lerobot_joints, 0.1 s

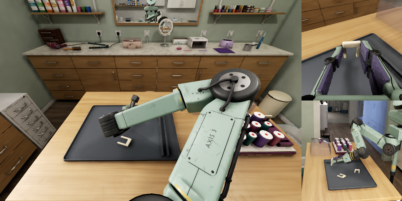R joints 43 115 -96 141 -130 107 127, 693 28 61, 79 -44 -42, -49 -87 0, 37. Torso joints 592. Base. Camera 242 1 473, 78 1 -63, 1 -100 0
{"j1.pos": 43.2, "j2.pos": 115.3, "j3.pos": -96.4, "j4.pos": 141.2, "j5.pos": -130.4, "j6.pos": 106.8, "j7.pos": 126.7, "grip.pos": 31, "t1.pos": 592.1, "forward.pos": 0.0, "left.pos": 0.0, "turn_left.pos": 0.0}

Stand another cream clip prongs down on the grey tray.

{"j1.pos": 42.9, "j2.pos": 115.0, "j3.pos": -97.2, "j4.pos": 141.1, "j5.pos": -130.9, "j6.pos": 106.9, "j7.pos": 127.1, "grip.pos": 23, "t1.pos": 592.1, "forward.pos": -0.1, "left.pos": 0.1, "turn_left.pos": 0.0}
